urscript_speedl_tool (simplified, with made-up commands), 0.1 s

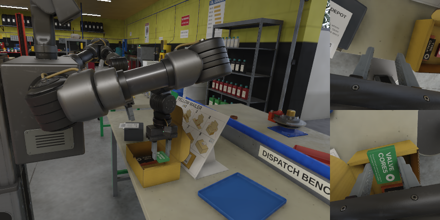R 4 395 746, 1 100 0, -90 1 -43, 44. L -163 366 1087, 28 96 -10, 39 -21 -90, 40. Base. Camera 1327, 1 28 96, 100 -5 0

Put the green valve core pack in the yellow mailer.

right: speedl(in_tool([-0.149, 0.001, 0.093, 0.00, 0.00, 0.00]), a=5)
right: rq_move(159)
left: speedl(in_tool([0.000, 0.000, 0.000, 0.00, 0.00, 0.00]), a=5)
left: rq_move(163)
set_base([0.000, 0.000, 0.00])
